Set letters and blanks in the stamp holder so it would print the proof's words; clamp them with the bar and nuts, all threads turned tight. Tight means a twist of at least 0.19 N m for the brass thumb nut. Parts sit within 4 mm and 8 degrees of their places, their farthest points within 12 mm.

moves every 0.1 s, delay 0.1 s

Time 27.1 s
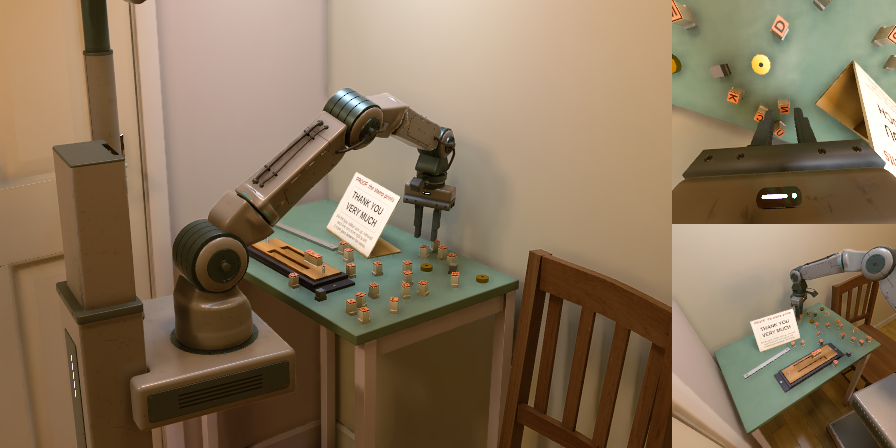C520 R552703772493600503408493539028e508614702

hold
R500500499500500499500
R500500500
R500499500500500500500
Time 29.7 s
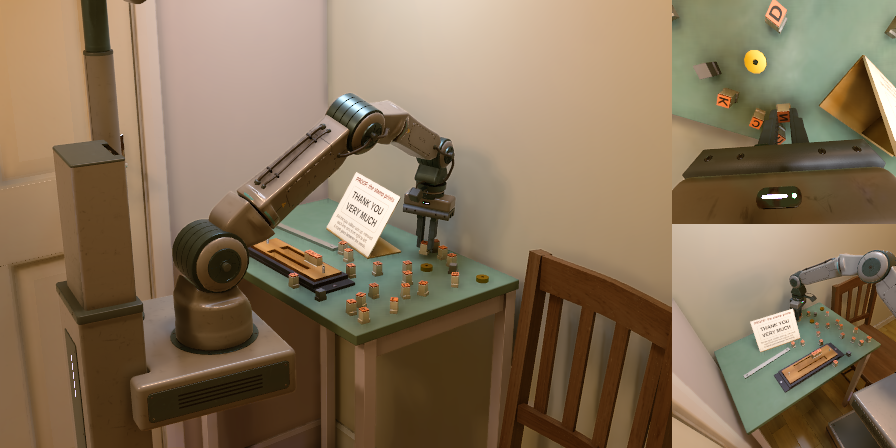C520 R552708772494600503409493540015e508617703

R497480493499496499500
R491489486499493499500
R479494482499488499500
R465494481500484499500e486472480
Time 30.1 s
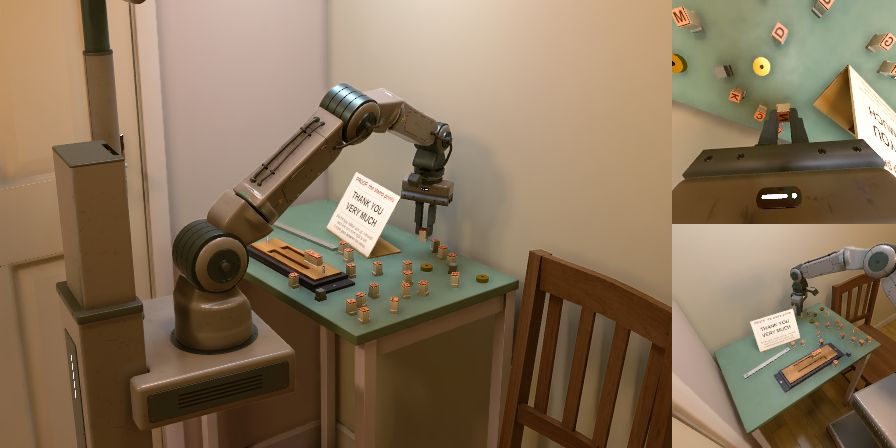C520 R550700769495600502406495535015e506611700

R454495484500481499500e483472481
R449497487500479500500
R447498490499478500500
R447498492499478499500
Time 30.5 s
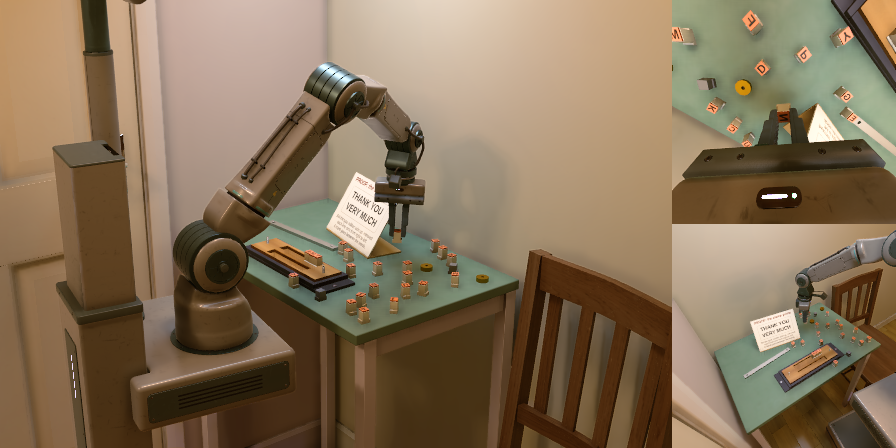C520 R532698762496600501400496508015e498599692

R446499494500478499500
R446500494500479500500
R447500495500479500500
R447500496500478499500
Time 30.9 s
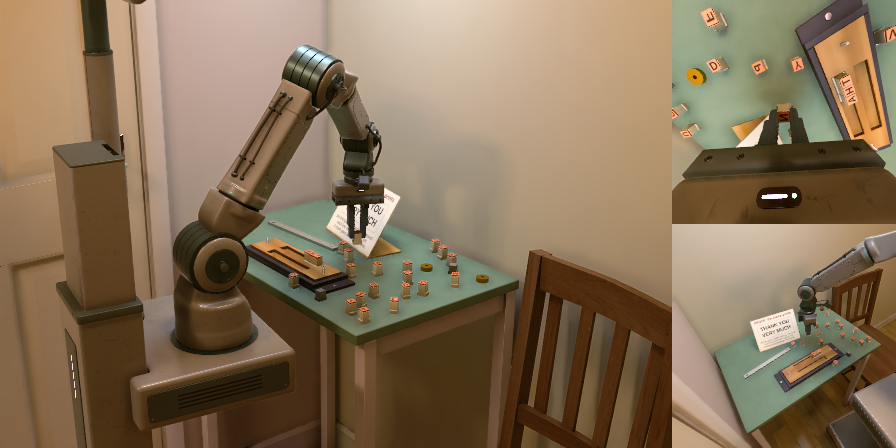C520 R509698759498600500403498476015e488590689

R450501497500479499500
R455501497500482500500
R465502499500486500500
R477502499501491499500
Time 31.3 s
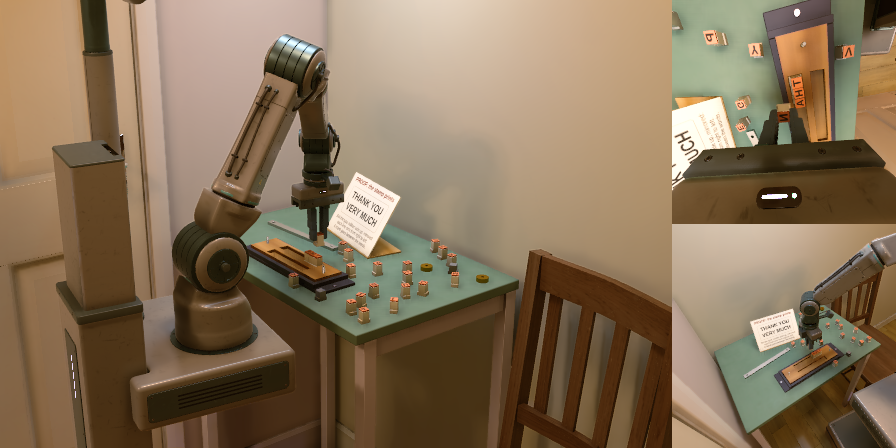C520 R487698758499600499415499447015e480586688

R488501500501495500500
hold
hold
hold
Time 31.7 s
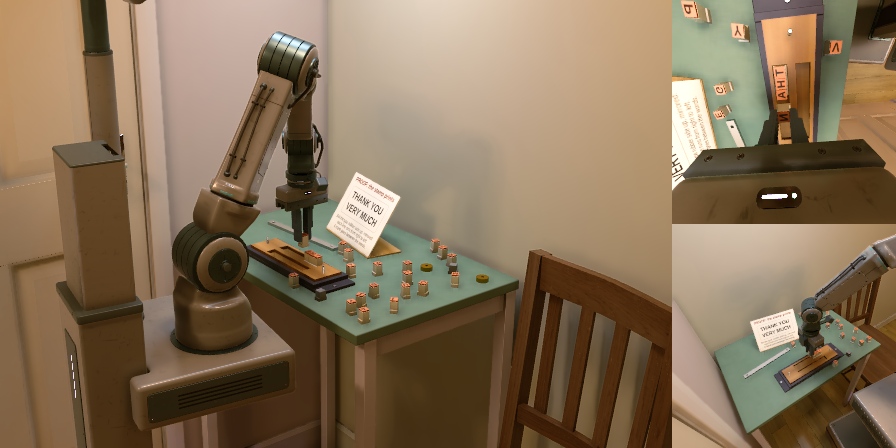C520 R481698758500600500420500440015e478585688

R500505500
R501510499
R501514499
R501514500
